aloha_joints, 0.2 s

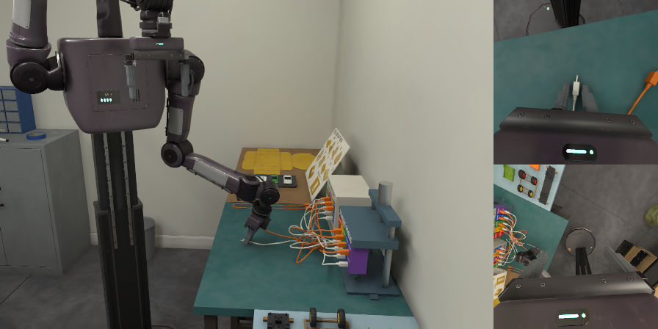R joints 161 -5 -136 92 -27 69 -162, 442 36 591, 0 0 -100, 0 -100 0, 110. L joints -13 -8 41 88 25 -96 155, 189 397 16, -28 -25 -93, -67 74 0, 24. Torso joints 921. Base. Camera 1366 -211 706, -85 44 -29, 45 89 0
[-0.223, -0.132, 0.713, 1.543, 0.431, -1.678, 2.707, 0.22, 2.817, -0.089, -2.378, 1.600, -0.468, 1.209, -2.830, 1.00, 0.921, 0.000, 0.000, 0.000]

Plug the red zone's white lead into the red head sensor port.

[-0.226, -0.131, 0.709, 1.545, 0.429, -1.679, 2.704, 0.00, 2.818, -0.089, -2.378, 1.601, -0.468, 1.209, -2.830, 1.00, 0.921, 0.000, 0.000, 0.000]
